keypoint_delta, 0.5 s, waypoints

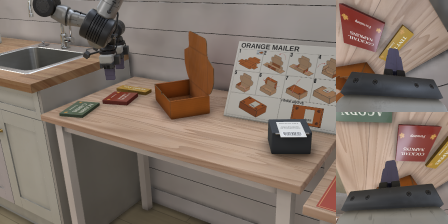R -273 483 1675, 0 100 0, 13 0 99, 0. L -252 484 1847, 0 100 1, 13 -1 99, 0. Base. Camera 1395, -2 36 93, 100 6 0

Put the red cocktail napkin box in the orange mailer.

R459571508496501502504501500 L492571490505501498497501500 B500500500
